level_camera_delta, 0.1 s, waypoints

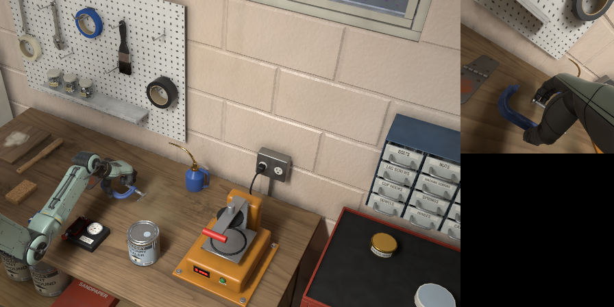R -354 1352 1424, 4 100 5, 64 -6 77, 70, tips 18 8 149, 30 98 150, 9 97 150, -14 51 67. Camera 1437, 3 63 77, 100 -5 0

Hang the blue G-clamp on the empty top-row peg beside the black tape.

R500485500500500500486t503545492i500481498m499478495r500499501
